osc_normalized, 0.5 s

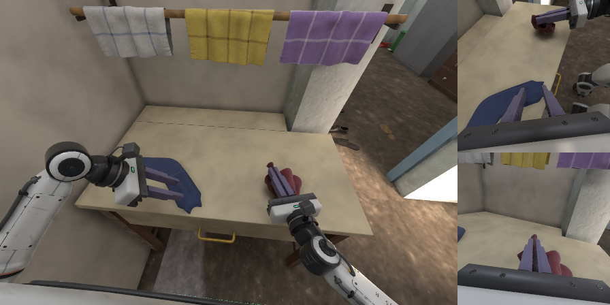R 489 -107 867, 94 27 -19, 27 -96 -1, 6. L 389 192 878, 28 -50 -82, -87 -49 0, 44. Base. Head 6 49. Camera 148 8 1339, 66 7 -75, 10 -100 0

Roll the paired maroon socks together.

[0.037, 0.018, 0.186, 0.009, -0.033, 0.045, 0.93, 0.000, 0.000, 0.000, 0.000, 0.000, 0.000, 0.32, 0.000, 0.000, 0.000, 0.000, 0.000]
